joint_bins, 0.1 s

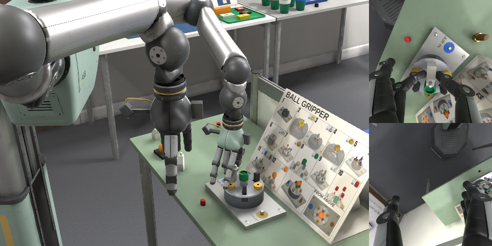R joints 151 62 -130 138 -82 29 69, 361 -303 396, 0 0 -100, 0 100 0, 126, tips 0 -75 145, 23 74 147, 0 74 147, -23 74 147. L joints 85 27 -110 97 -68 -7 39, 491 122 104, 0 -1 -100, 51 86 -1, 16, tips 0 19 145, 23 -78 145, 0 -15 147, -23 -84 143. Torso joints 808. Base. Camera 440 -1092 897, -6 88 -46, 100 5 -4

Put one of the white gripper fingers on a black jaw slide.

128 128 128 128 128 128 128 255 128 128 128 128 128 128 128 128 128 128 128 128 129 129 128 130 127 128 127 36 128 129 128 128 128 128 128 127 128 128 129 128 128 128 128 128
